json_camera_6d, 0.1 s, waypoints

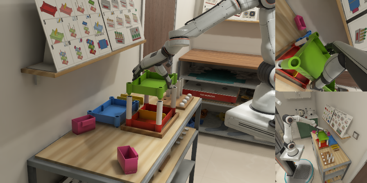R 76 -37 1547, 12 75 65, -93 -14 34, 136, tips 21 -15 173, 30 160 169, 6 155 176, -17 155 171, -40 148 145. Base. Camera 667, 3 -95 -31
{"arm": {"position": [0.076, -0.037, 1.547], "rotation": [-0.348, 0.649, -0.677, -0.929, -0.143, 0.340], "gripper": 0.136, "thumb": [0.021, -0.015, 0.173], "index": [0.030, 0.160, 0.169], "middle": [0.006, 0.155, 0.176], "ring": [-0.017, 0.155, 0.171], "little": [-0.040, 0.148, 0.145]}, "base": [0.000, 0.000, 0.000]}

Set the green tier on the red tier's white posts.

{"arm": {"position": [0.078, -0.035, 1.544], "rotation": [-0.360, 0.634, -0.685, -0.926, -0.151, 0.346], "gripper": 0.136, "thumb": [0.016, 0.007, 0.177], "index": [0.029, 0.138, 0.176], "middle": [0.006, 0.136, 0.179], "ring": [-0.017, 0.143, 0.174], "little": [-0.040, 0.148, 0.145]}, "base": [0.000, 0.000, 0.000]}
